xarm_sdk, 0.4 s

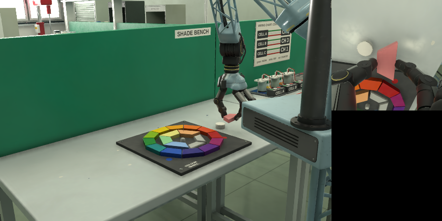R 545 30 66, -1 0 -100, -89 -45 1, 35, tips 0 -31 176, 30 125 157, 0 27 179, -30 125 157. Base. Camera -628 779 496, 89 -35 -29, -37 -93 -3
arm.set_servo_cartesian([545.1, 30.0, 65.7, 179.2, 0.1, -63.5])
arm.set_gripper_position(196)
arm.move_thumb(0.0, -31.4, 176.2)
arm.move_index(30.3, 124.9, 156.7)
arm.move_middle(0.0, 27.0, 178.7)
arm.move_ring(-30.3, 124.9, 156.7)
base.move(0.0, 0.0, 0.0)

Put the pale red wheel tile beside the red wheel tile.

arm.set_servo_cartesian([508.1, 140.0, 60.6, 179.5, 0.3, -30.7])
arm.set_gripper_position(113)
arm.move_thumb(0.0, -25.4, 174.8)
arm.move_index(30.3, 125.6, 156.7)
arm.move_middle(0.0, 15.2, 175.2)
arm.move_ring(-30.3, 125.6, 156.7)
